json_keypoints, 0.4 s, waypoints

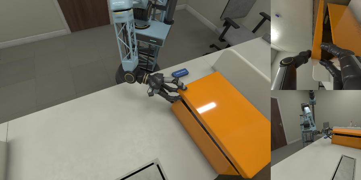R 599 421 228, 1 100 0, 6 0 -100, 126, tips 0 -24 175, 30 22 175, 0 126 155, -30 23 175. Camera 1024 318 793, -51 -18 -84, -36 93 2
{"arm": {"points": [597.2, 300.5, 228.2, 594.6, 420.6, 301.2, 602.8, 420.4, 155.0], "thumb": [0.0, -23.6, 174.8], "index": [30.3, 22.2, 174.7], "middle": [0.0, 126.1, 155.5], "ring": [-30.3, 23.1, 174.8]}}

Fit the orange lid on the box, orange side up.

{"arm": {"points": [598.9, 302.6, 224.8, 594.8, 423.9, 287.9, 604.1, 421.3, 156.9], "thumb": [0.0, -5.0, 167.5], "index": [30.3, 9.7, 170.3], "ring": [-30.3, 10.5, 170.8]}}
